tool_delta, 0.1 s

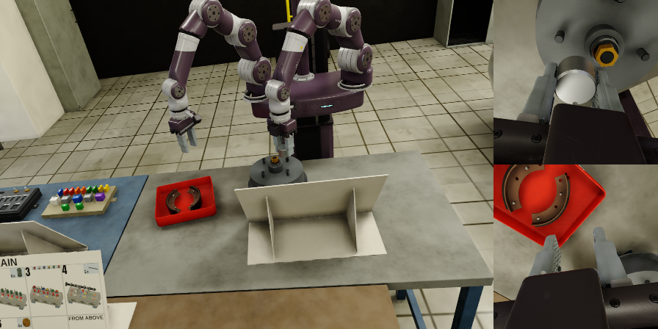R -314 689 1216, 0 100 0, 53 0 85, 40. L 28 722 1160, 0 100 -1, -68 1 74, 42. Base. Camera 1773, -8 55 83, 99 15 0

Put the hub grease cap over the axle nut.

R500500500 L517531504499500500490 B500500500
